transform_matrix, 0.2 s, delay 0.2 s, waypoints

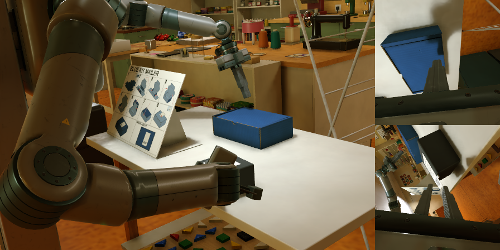R 283 -288 98, 44 84 -30, -62 4 -79, 26. L 757 118 138, 11 -33 -94, 99 7 10, 0. Base. Camera -246 -1100 516, 49 82 -29, 84 -54 -10
right matrix: 0.652 -0.617 0.442 0.283 -0.535 0.039 0.844 -0.288 -0.538 -0.786 -0.305 0.098; gripper: 0.026
left matrix: -0.029 0.993 0.115 0.757 0.941 0.066 -0.332 0.118 -0.337 0.098 -0.936 0.138; gripper: 0.000
base: 0.000 0.000 0.000

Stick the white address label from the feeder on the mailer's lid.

right matrix: 0.651 -0.617 0.442 0.290 -0.535 0.039 0.844 -0.270 -0.538 -0.786 -0.305 0.093; gripper: 0.049
left matrix: -0.027 0.993 0.119 0.758 0.937 0.067 -0.344 0.117 -0.349 0.102 -0.931 0.139
base: 0.000 0.001 0.000
